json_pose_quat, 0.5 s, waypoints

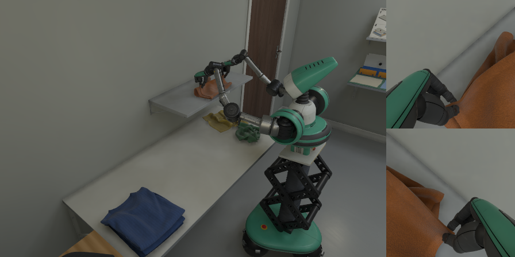R 678 -142 421, 16 1 -99, 98 9 16, 0, tips 15 38 125, 17 51 126, 7 45 63, -10 43 56, -22 42 51. L 688 118 429, 17 -2 -99, -98 10 -17, 0, tips 15 -36 125, 17 -53 126, 6 -45 62, -10 -43 56, -22 -42 50. Base. Camera -398 1482 1170, 55 -65 -53, -77 -64 -2
{"right": {"position": [0.678, -0.142, 0.421], "rotation": [0.054, 0.672, 0.736, 0.059], "gripper": 0.000, "thumb": [0.015, 0.038, 0.125], "index": [0.017, 0.051, 0.126], "middle": [0.007, 0.045, 0.063], "ring": [-0.010, 0.043, 0.056], "little": [-0.022, 0.042, 0.051]}, "left": {"position": [0.688, 0.118, 0.429], "rotation": [0.057, -0.667, 0.740, -0.064], "gripper": 0.000, "thumb": [0.015, -0.036, 0.125], "index": [0.017, -0.053, 0.126], "middle": [0.006, -0.045, 0.062], "ring": [-0.010, -0.043, 0.056], "little": [-0.022, -0.042, 0.050]}, "base": [0.000, 0.000, 0.000]}

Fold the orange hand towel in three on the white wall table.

{"right": {"position": [0.675, -0.142, 0.434], "rotation": [0.071, 0.671, 0.734, 0.076], "thumb": [0.018, 0.062, 0.115], "index": [0.021, 0.027, 0.114], "ring": [-0.010, 0.042, 0.056], "little": [-0.021, 0.041, 0.051]}, "left": {"position": [0.683, 0.118, 0.440], "rotation": [0.072, -0.662, 0.742, -0.079], "thumb": [0.018, -0.061, 0.114], "index": [0.021, -0.027, 0.114], "middle": [0.006, -0.045, 0.063], "little": [-0.021, -0.041, 0.051]}}
